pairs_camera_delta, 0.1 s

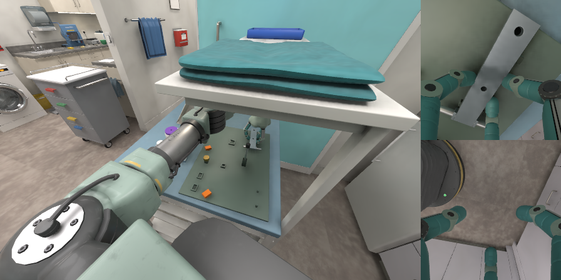R 482 427 151, 0 77 64, 81 38 -45, 70, tips 0 -43 147, 38 22 147, -37 21 147. L 223 -7 712, 0 76 65, 75 -43 51, 33, tips 0 23 145, 25 -15 147, -20 -9 145. Base. Head 34 40. Camera 481, 0 -76 -65

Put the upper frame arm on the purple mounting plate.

R: position x=+0 y=+0 z=+0 grip=-1 thumb thumb_x=+0 thumb_y=+0 thumb_z=+0 index index_x=-1 index_y=+0 index_z=-1 middle middle_x=+0 middle_y=+0 middle_z=+0 | L: position x=+0 y=+0 z=+0 rotation rx=+0.1 ry=+0.1 rz=+0.0 grip=-15 thumb thumb_x=+0 thumb_y=-6 thumb_z=-2 index index_x=-15 index_y=+10 index_z=-6 middle middle_x=+9 middle_y=-2 middle_z=-2 | base forward=+0 left=+0 turn_left=+0.0
